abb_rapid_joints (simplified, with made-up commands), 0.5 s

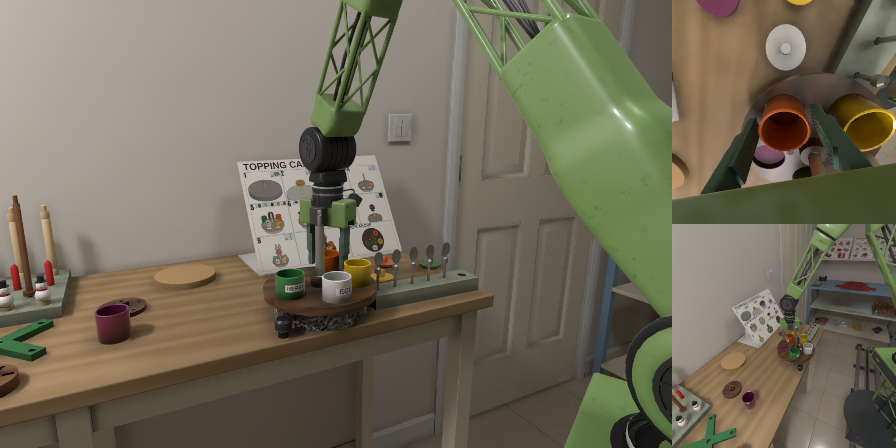R joints 16 32 120 1 28 -112, 694 -181 74, 0 0 -100, -99 -10 0, 66. Torso joints 611. Base. Camera 122 526 376, 60 -77 -23, -79 -61 0
MoveAbsJ [16.0,32.1,120.3,0.5,27.8,-112.5], v10, fine, tool0;
g_MoveTo 65.9;
Set_torso [611.4];
Set_base [0.0,0.0,0.0];

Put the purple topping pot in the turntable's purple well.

MoveAbsJ [15.7,27.3,117.6,0.4,35.2,-112.1], v150, fine, tool0;
Set_base [-0.1,0.0,0.0];
